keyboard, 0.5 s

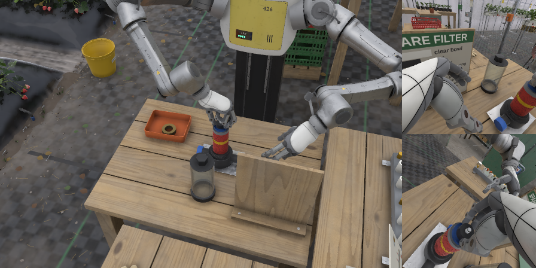R 45 974 962, 0 100 0, 98 0 -21, 26, tips 15 28 134, 27 71 135, 6 70 135, -11 47 60. L 217 984 854, -55 76 34, 53 0 85, 85, tips 10 0 134, 25 -101 136, 7 -101 135, -11 -44 71. Base. Camera 1186, -2 73 68, 100 2 0

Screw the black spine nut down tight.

R> q4 z11 thumb -2 -7 0 index 0 7 0 middle 1 9 0 ring 0 -1 3
